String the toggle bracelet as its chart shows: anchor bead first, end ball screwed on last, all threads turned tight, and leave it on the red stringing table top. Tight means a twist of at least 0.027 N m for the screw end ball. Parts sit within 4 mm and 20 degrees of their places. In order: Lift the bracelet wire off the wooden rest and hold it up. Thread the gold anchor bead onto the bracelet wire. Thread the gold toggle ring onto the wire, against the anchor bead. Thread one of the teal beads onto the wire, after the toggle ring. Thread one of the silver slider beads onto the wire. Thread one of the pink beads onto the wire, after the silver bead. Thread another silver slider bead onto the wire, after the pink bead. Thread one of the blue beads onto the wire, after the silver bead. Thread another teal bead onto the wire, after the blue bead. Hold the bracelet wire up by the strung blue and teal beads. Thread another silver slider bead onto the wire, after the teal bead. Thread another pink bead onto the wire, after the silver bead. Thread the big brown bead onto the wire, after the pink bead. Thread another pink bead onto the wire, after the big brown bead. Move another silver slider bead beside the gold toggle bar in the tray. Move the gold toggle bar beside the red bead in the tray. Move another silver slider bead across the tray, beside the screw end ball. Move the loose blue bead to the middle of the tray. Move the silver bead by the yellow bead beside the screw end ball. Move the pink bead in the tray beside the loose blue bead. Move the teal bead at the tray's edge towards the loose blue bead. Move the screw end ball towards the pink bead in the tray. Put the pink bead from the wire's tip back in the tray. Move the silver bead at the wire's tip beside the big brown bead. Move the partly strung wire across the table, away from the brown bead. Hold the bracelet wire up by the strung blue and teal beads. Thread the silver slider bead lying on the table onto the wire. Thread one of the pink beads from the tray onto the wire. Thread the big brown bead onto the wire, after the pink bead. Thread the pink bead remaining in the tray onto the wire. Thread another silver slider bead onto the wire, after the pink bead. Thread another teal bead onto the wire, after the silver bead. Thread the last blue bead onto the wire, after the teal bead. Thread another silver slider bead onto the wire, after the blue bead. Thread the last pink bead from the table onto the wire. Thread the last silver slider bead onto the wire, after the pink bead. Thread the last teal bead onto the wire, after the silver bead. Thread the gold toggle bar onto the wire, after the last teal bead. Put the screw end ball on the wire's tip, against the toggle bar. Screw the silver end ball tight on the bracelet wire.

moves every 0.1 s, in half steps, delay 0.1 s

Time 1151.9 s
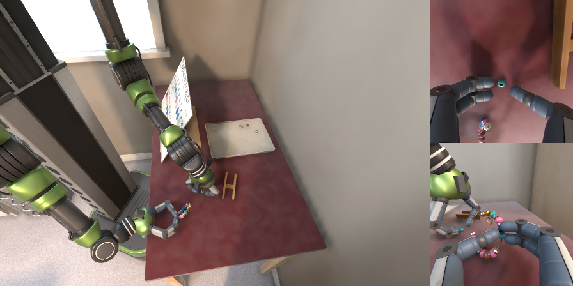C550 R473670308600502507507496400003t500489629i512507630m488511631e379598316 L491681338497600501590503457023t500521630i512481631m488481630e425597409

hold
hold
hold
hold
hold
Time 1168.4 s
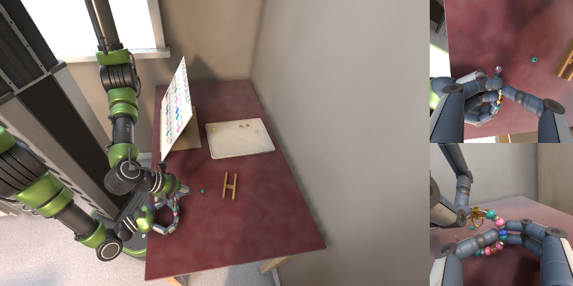C550 R472674313599503512512511401008t500488629i512513631m488513630e387597311 L469664324513598515598485514000t500509630i512494630m488490631e423594396

L500498497512500503500
Rt500501499
hold
hold
hold
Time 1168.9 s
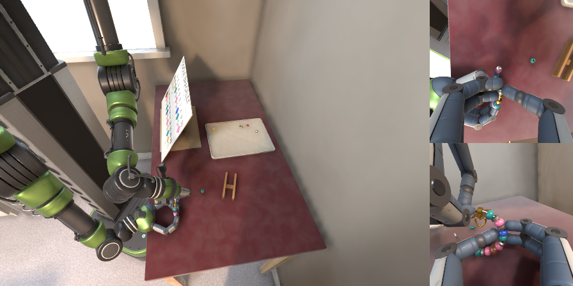C550 R472674313599503512512511401008t500488629i512513631m488513630e387597311 L469664323512597522598485513000t500509630i512494630m488490631e424593390

hold
hold
hold
hold
hold
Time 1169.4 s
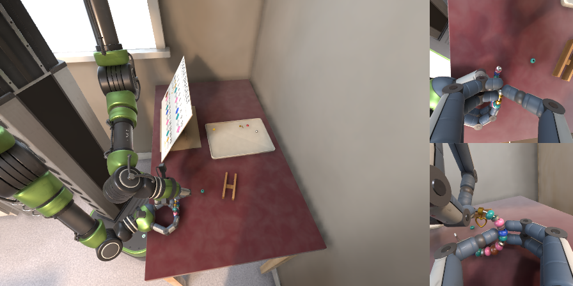C550 R472674313599503512512511401008t500488629i512513630m488513630e387597311 L469664323512597522598485513000t500509630i512494630m488490631e424593390

Ri500499500m500499500
Rt500499500i500501500m500501500
Rt500498500i500502500m500502500
Rt500497500i500503500m500503500
hold
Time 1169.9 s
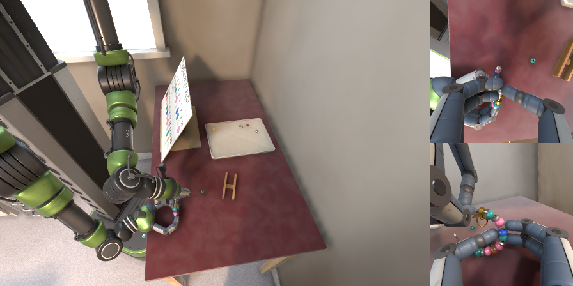C550 R472674313599503512512511401011t500486629i512514631m488514630e387597311 L469664323512597522598485513000t500509630i512494630m488490631e424593390

Ri500501500
R498500501t500499500
R498502501500500503500t500500501i500499500m500499500
Rt500501500
R500502503i500498499
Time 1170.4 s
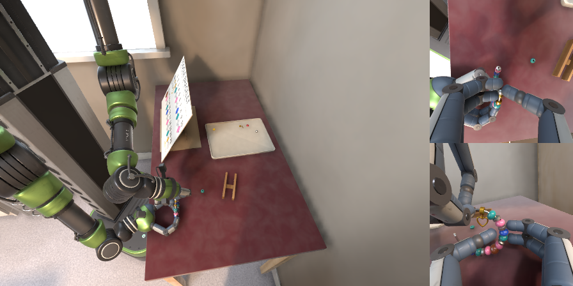C550 R472674313599504512512511401014t500484629i512516631m488515630e387597311 L469664323512597522598485513000t500509630i512494630m488490631e424593390

hold
Rt500502499m500499499
Rm500499500
hold
hold
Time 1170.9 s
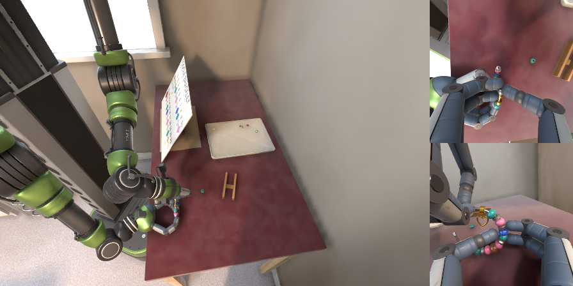C550 R472675313599504512511511401011t500487629i512515630m488514630e387597311 L469664323512597522598485513000t500509630i512494630m488490631e424593390

Rt500499501i500498500
hold
hold
Ri500498500
hold
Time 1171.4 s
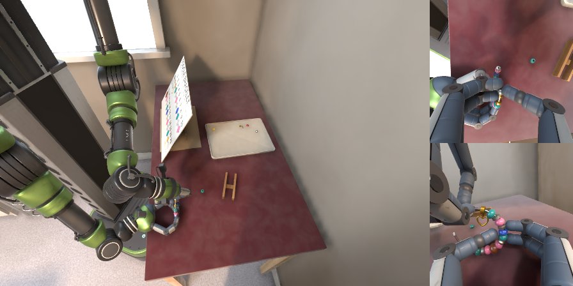C550 R472675313599504512511511401011t500486629i512514631m488514630e387597311 L469664323512597522598485513000t500509630i512494630m488490631e424593390

hold
hold
hold
hold
L498498501503500500500
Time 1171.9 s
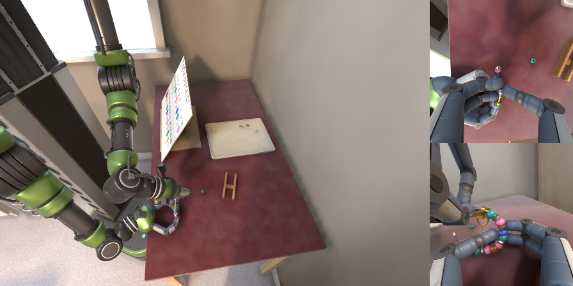C550 R472675313599504512511511401011t500486629i512514631m488514630e387597311 L469664323512597522598485513000t500509630i512494630m488490631e424593390

R500498503497500500500i500498499 L499498498507500499500
R500498503496500501500 L500498497510502500500
R498496501493500501500 L499498496513502500500
R498496501493500501500 L499500496516500500500
R498496501492500499500 L499500496517500502500
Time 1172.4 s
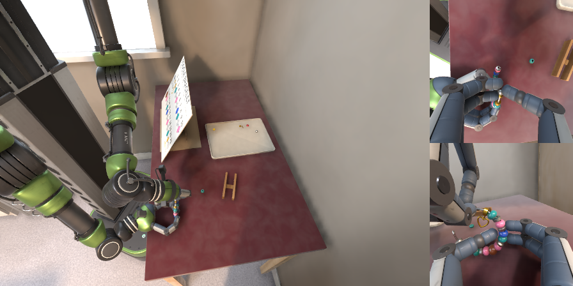C550 R472675313599505512511509401011t500486629i512513631m488514630e386597311 L469664323512595527598484511000t500509630i512494630m488490631e424592387

R498496501 L499500496517500502500
R498498501494500499500 L500498497514500502500
R498498501494500499500 L500500497511500501500
hold
L500500500506500501500
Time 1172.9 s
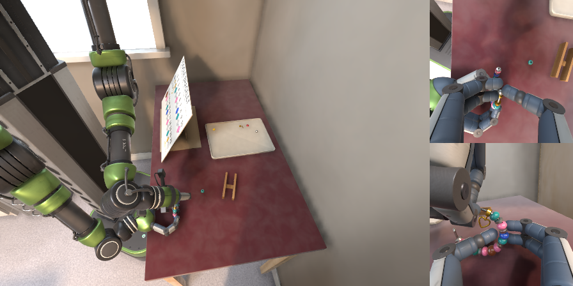C550 R472674313599505512512505401011t500486629i512513631m488514630e383598313 L469663322511592536598484510000t500509630i512494630m488490631e426589380

hold
Lt500498499
hold
Lt500497499m500505498
Ri500499499
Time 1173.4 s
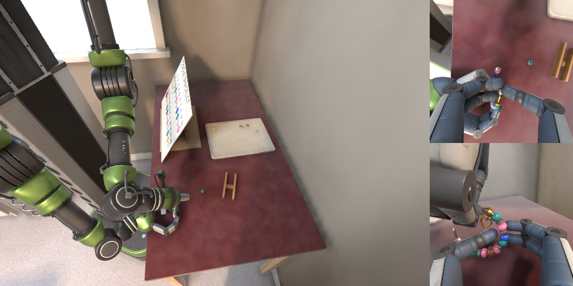C550 R472674313599505512512504401011t500486629i512513631m488514630e383598313 L469663322511592538598484509001t500509630i512494630m488490631e426588378

hold
hold
hold
hold
hold
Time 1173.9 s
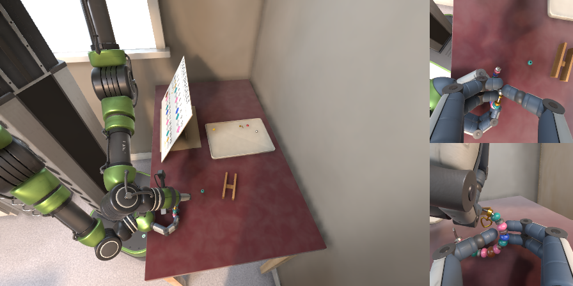C550 R472674313599505512512504401011t500486629i512513631m488514630e383598313 L469663322511592538598484509000t500509630i512494630m488490631e426588378

hold
hold
hold
hold
Ri500500499
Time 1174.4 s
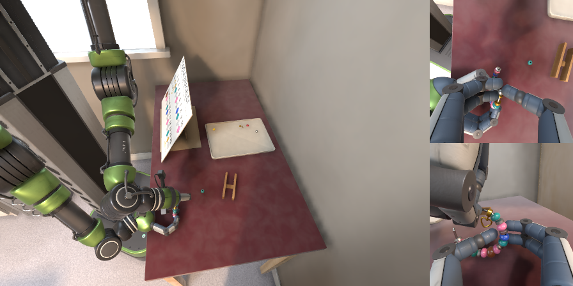C550 R472674313599505512512504401011t500486629i512513630m488514630e383598313 L469663322511592538598484509000t500509630i512494630m488490631e426588378

hold
hold
Ri500499500
hold
hold
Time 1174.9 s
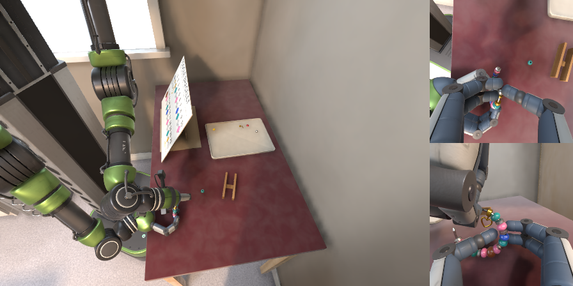C550 R472674313599505512512504401011t500486629i512514630m488514630e383598313 L469663322511592538598484509000t500509630i512494630m488490631e426588378

Rt500495500i500504500m500504500
Rt500494500i500506500m500505500
Ri500506500
Rt500498500i500503500
L498500504499500498500
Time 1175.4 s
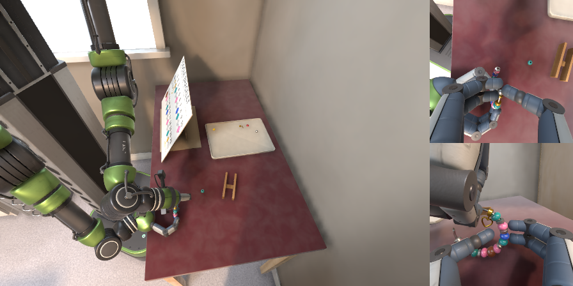C550 R472674313599505512512504401021t500480629i512519631m488518630e383598313 L469663322511592538598484509000t500509630i512494630m488490631e426588378

R498498501i500499500 L498500504496500498500
R498496501502502499500 L498500507493498498500
R496496501 L496500508486498496500
R496496501502504496500 L494500512479496493500
R493494501502504496500 L493500513474496493500
